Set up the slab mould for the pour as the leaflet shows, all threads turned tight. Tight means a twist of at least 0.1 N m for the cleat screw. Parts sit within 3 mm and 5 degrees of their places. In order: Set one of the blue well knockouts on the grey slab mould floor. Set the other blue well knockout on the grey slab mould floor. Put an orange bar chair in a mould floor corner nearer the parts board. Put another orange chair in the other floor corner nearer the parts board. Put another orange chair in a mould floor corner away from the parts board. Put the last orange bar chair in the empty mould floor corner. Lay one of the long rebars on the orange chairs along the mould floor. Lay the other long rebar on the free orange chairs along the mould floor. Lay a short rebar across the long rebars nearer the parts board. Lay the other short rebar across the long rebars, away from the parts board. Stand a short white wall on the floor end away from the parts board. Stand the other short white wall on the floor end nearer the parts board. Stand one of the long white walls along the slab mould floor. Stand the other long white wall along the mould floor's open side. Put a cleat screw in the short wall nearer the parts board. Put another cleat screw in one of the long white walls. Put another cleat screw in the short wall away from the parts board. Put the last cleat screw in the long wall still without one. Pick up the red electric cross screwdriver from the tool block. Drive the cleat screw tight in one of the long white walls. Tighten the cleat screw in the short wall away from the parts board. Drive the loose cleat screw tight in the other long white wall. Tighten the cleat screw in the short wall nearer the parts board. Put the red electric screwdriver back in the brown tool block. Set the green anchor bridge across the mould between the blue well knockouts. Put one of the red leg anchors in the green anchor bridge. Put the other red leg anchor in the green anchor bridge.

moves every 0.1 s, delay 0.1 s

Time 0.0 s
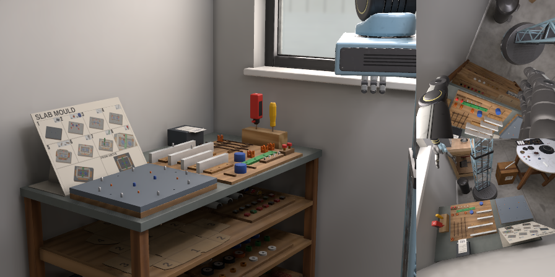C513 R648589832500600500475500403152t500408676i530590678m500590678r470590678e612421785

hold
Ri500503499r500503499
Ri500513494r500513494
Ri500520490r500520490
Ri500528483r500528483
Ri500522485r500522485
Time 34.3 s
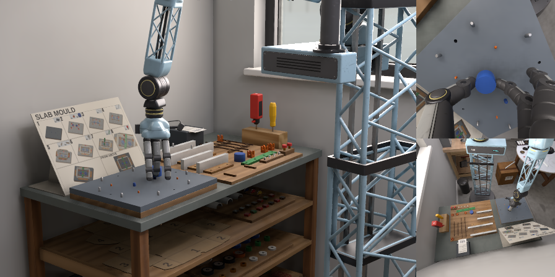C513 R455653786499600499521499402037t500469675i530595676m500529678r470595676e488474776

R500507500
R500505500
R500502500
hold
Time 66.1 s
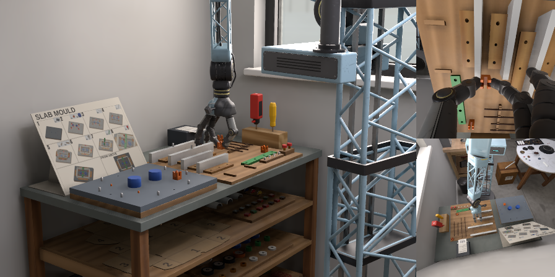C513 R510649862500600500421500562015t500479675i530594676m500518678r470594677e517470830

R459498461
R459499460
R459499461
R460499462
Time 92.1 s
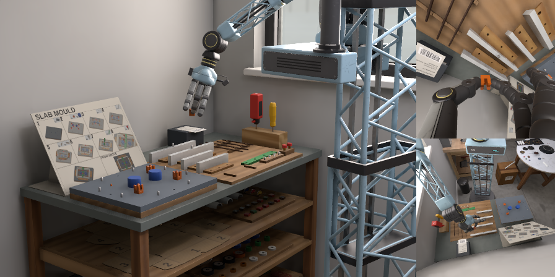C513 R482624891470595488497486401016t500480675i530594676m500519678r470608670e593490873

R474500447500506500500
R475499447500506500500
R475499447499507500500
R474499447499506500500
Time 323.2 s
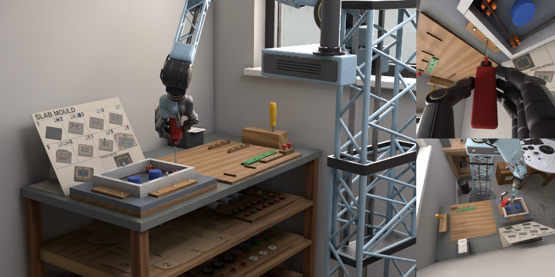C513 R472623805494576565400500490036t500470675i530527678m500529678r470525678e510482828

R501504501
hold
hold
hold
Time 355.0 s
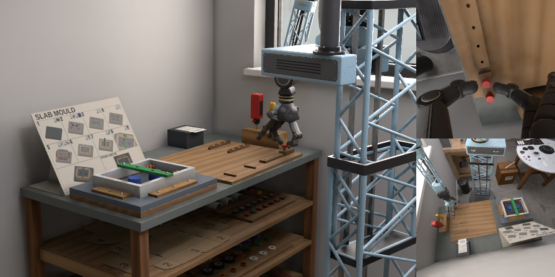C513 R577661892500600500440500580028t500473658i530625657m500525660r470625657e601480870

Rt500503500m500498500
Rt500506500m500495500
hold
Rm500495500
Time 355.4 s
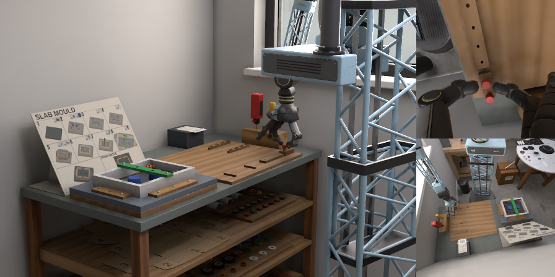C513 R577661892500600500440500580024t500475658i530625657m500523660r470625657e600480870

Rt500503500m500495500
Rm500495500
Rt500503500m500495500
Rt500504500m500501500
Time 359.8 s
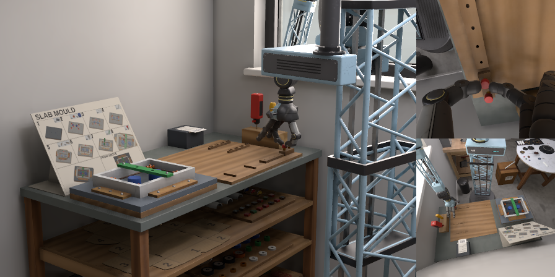C513 R576660893500600500439500580013t500480658i530621660m500516661r470625657e600480870

Rt500503499i500497503m500496498r500493506
R500493500i500496503r500492506e506495498
R500484500i500496503r500493506e510487495
R500478500i500497503r500492506e510482493
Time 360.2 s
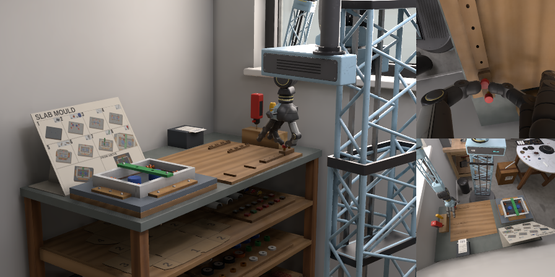C513 R576660893500600500439500580012t500480658i530617663m500515660r470618663e601480870

R500479499i500495503r500493505e509483493
R500486500i500497502r500499501e507490496
Ri500499500e505497499
hold
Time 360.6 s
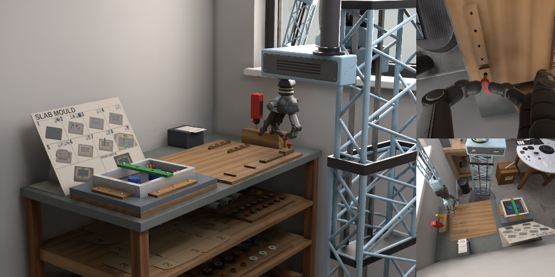C513 R577652893500600500439500580012t500480658i530609669m500515660r470607671e604473867

hold
R496489496
R492479491
R479480479500499500500
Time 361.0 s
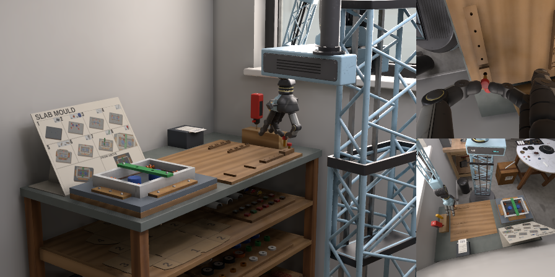C513 R576649892500600500439500580012t500480658i530608670m500515660r470613667e604469866

R468489468500498499500
R460495461499497499500e444486489
R459496460e446489487
R462497461499498500500e446491485
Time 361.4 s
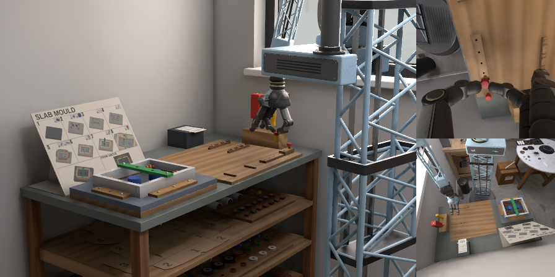C513 R565645881500600500438500578012t500480658i530608670m500515660r470613667e589464862

R462497462500497500500e442492481
R461498462500497500500
R462497461499498500500
R463497461499498500500
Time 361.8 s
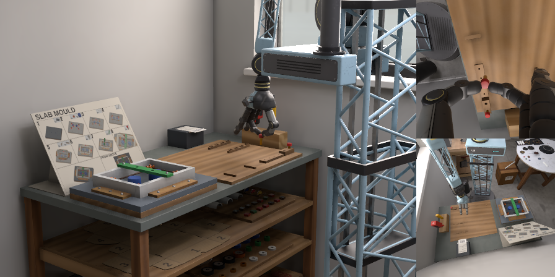C513 R549644866500600500435500576012t500480658i530608671m500515660r470613667e565460855

R463497461499498499500
R460498460500497499500
R459497459500497500500
R459496458500497500500
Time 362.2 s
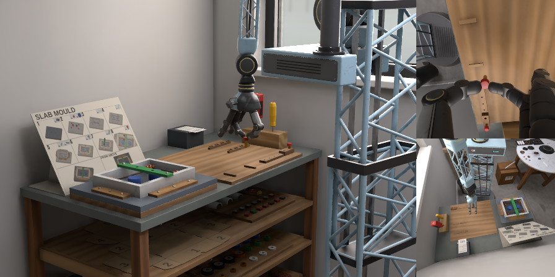C513 R533642850501600499433501574012t500480658i530608671m500515660r470613667e543458843

R460496459500498500500
R459497459500497500500
R459497458499497500500
R459496458499497500500
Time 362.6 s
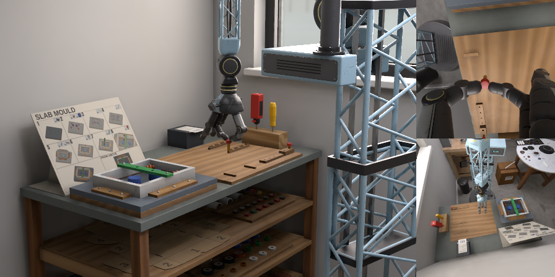C513 R517641833501600500430501572012t500480658i530608671m500515660r470613667e525457827

R460496460
R459497459500498500500
R459497458500497500500e479500471
R459497458e482500474
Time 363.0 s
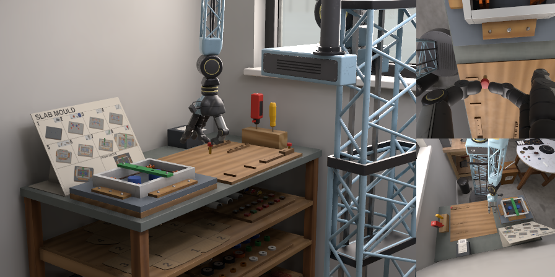C513 R500640817501600500428501569012t500480658i530608671m500515660r470613667e515456814

R460496460500498501500e485501476
R460496459499497501500e486502477
R459496459e486503477
R459496459500497500500e486505478
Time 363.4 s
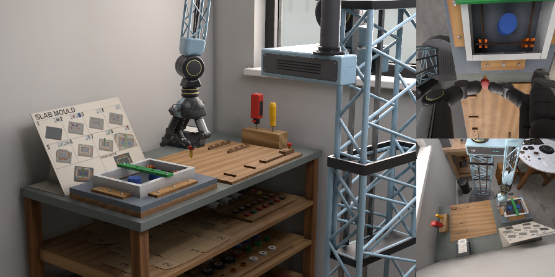C513 R483638800501600499425501567012t500480658i530608671m500515660r470613667e508456803

R459497459500497500500
R460496460
R460496460500498501500
R465500464500498501500
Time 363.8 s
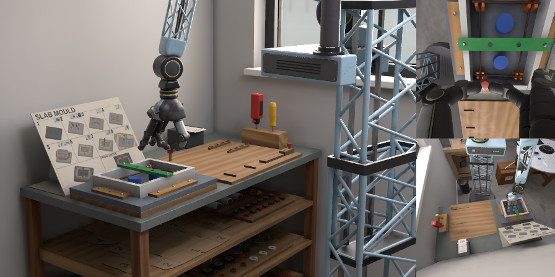C513 R466637783501600499423501564012t500480658i530608671m500515660r470613667e502459795

R474507472
R484509484499499500500
R492505493
hold
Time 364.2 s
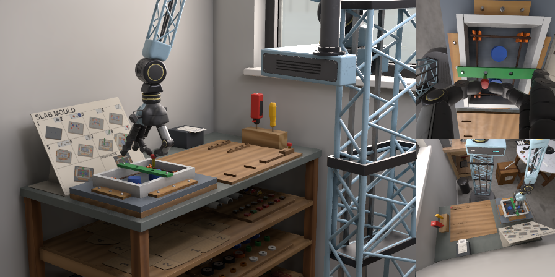C513 R454639771501600499422502562012t500480658i530608671m500515660r470613667e496464788

hold
hold
hold
R501500501
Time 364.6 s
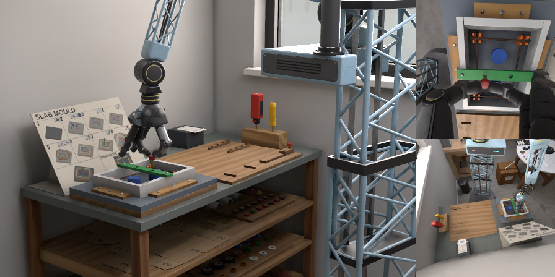C513 R454639771501600499422502562012t500480658i530608671m500515660r470613667e496464788

R501500501
hold
R500500501
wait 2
R500504500501500500500
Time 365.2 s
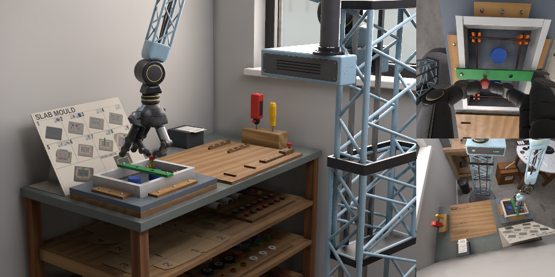C513 R454639771501600499422502562012t500480658i530608671m500515660r470613667e496464788

R500509500
R500513499e494511499
R500515499
R501517500
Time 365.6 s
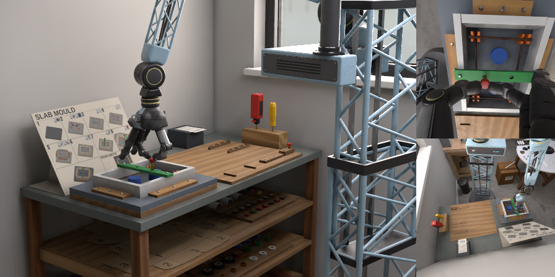C513 R454642771501600500422501562012t500480658i530608671m500515660r470613667e495466787

R500516500
R500510500
hold
hold
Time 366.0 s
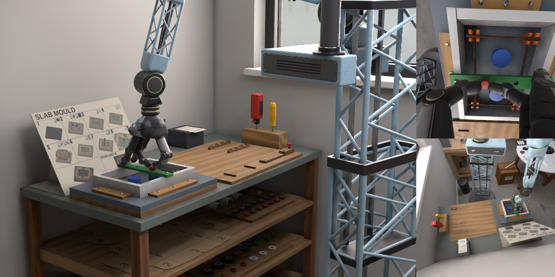C513 R454648771501600500422501562012t500480658i530608671m500515660r470613667e492471787

R501500500
hold
hold
hold
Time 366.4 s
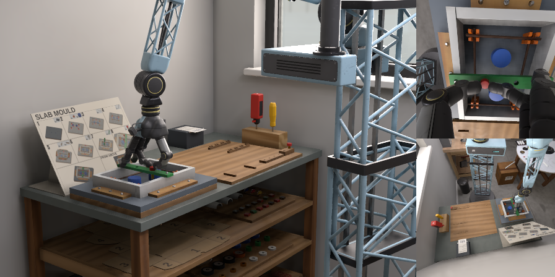C513 R454649771501600500422501562012t500480658i530608671m500515660r470613667e492471786

R500500499
hold
hold
hold
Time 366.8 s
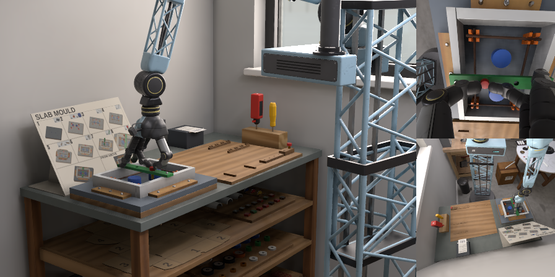C513 R454649771501600500422501562012t500480658i530608671m500515660r470613667e492471786

Rt500501499i500503498m500498499r500501500
Rt500500501i500501500m500499500r500501500
Rt500499500m500501500
hold
Rt500498500i500499501m500502500r500499501
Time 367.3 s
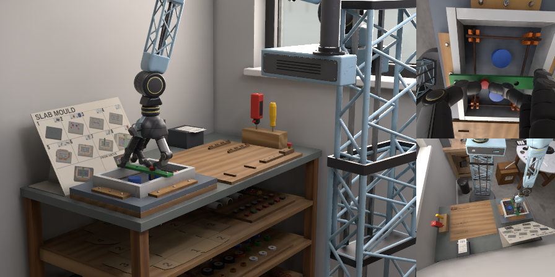C513 R454649771501600500422501562012t500480658i530607671m500515660r470614666e492471786

Rt500496500i500506496m500505500r500504497
Rt500493500i500511492m500508500r500507494
Rt500495500i500513490m500507500r500507494
Ri500510491
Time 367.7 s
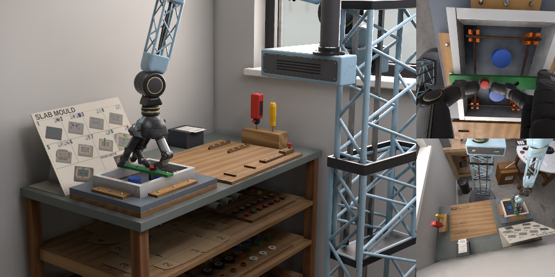C513 R454649771501600500422501562023t500475658i530615665m500521660r470616664e492471786

Ri500506495r500509492
Ri500505496
Rr500509492
Rr500505496
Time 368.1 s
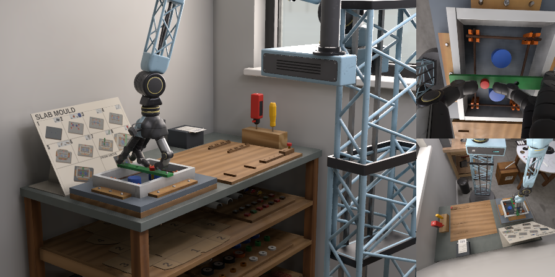C513 R454649771501600500422501562028t500473658i530622660m500524660r470620661e492471786

Ri500503497r500505496
Rr500502498
Ri500503497
Ri500504496r500501499
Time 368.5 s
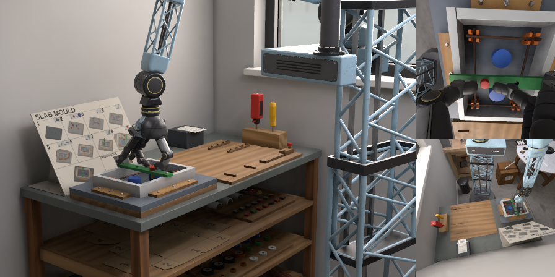C513 R454649771501600500422501562028t500473658i530622660m500524660r470623658e492471786

R502493501i500504496
R504482504r500503497
R513479513500499500500i500504496
R527488527
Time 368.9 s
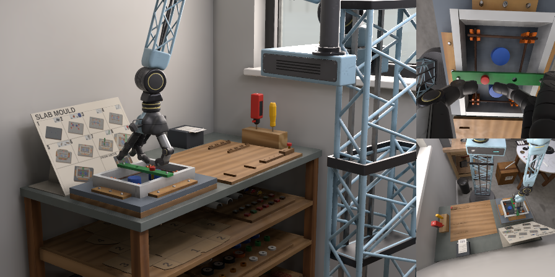C513 R455644772501600500422501562028t500473658i530622659m500524660r470623659e493468786

R537498538500499500500
R541501542
R541501542500499500500
R542501542
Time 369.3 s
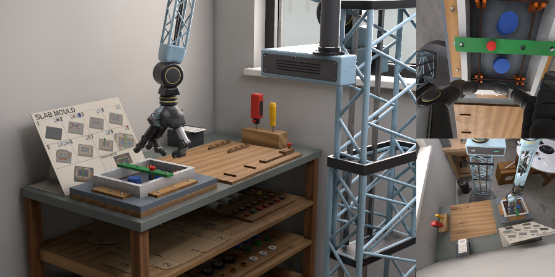C513 R470642787500600500421500561028t500473658i530622659m500524660r470622659e499462793

R541501542
R541501541500499500500
R541501541
R541501541
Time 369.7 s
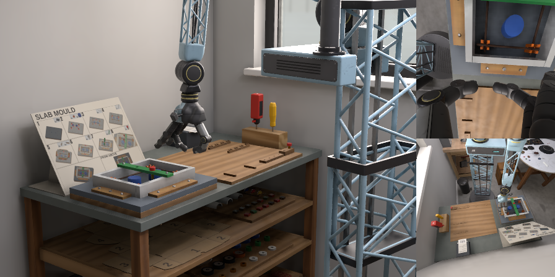C513 R487643804500600500420500560028t500473658i530622659m500524660r470622659e505460803

R541500542500499499500
R541501542
R541501542
R541501542500499500500
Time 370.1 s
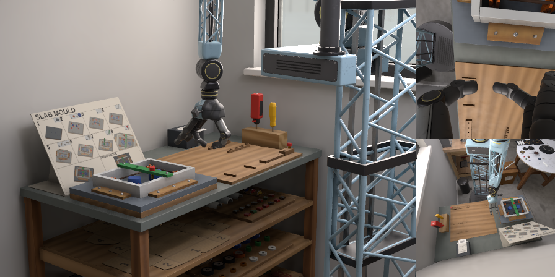C513 R503643821500600499419501559028t500473658i530622659m500524660r470622659e513459815

R541500541
R541501542
R541501542501500500500
R541501542501499500500
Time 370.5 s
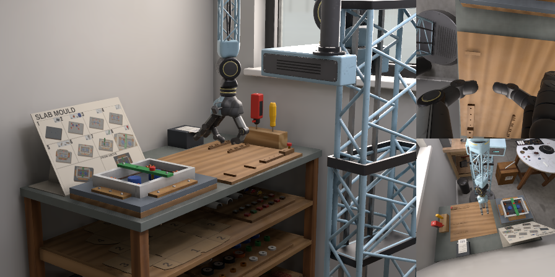C513 R520644837500600499419501558028t500473658i530622659m500524660r470622659e526459830

R540500541
R541500542
R542500543
R542500542500499500500e556503532
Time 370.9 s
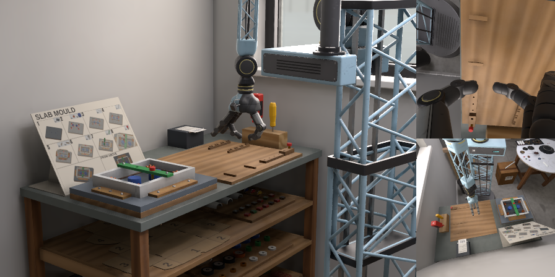C513 R537644854500600500418501557028t500473658i530622659m500524660r470622659e544460844

R541500542
R540500542e551503522
R542501543501499500500e553505520
R541500542e556506518
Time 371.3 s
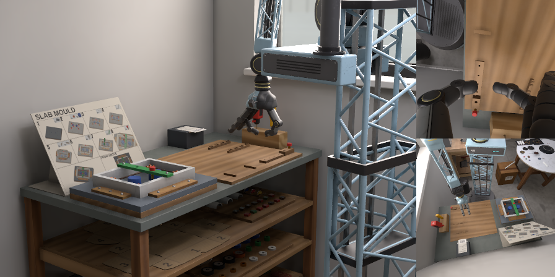C513 R554644871500600499417501556028t500473658i530622659m500524660r470622659e568461856

R542500541e561508516
R541500542e560509513
R540503540e557513511
R537506538501499500500e551516510
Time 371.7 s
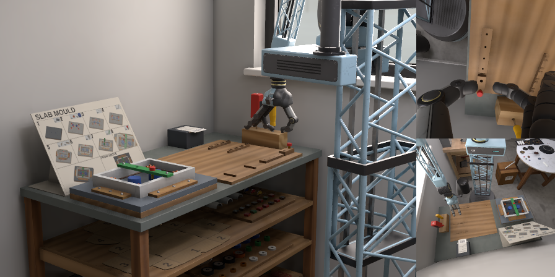C513 R571644888500600500417501555028t500473658i530622659m500524660r470622659e592464863

R531511531e539519509
R523516523e523521509
R513516513e510517507
Re501508503
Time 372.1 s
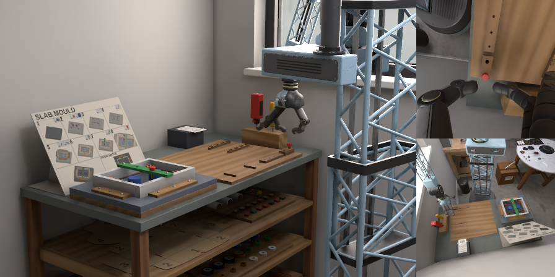C513 R582650900500600500416500554028t500473658i530622659m500524660r470622659e610472867

hold
hold
hold
hold
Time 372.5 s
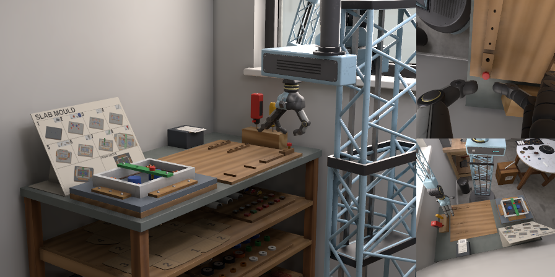C513 R583651900500600500416500554028t500473658i530622659m500524660r470622659e610474867

R500511500
R499521500
R499526500
R499522501
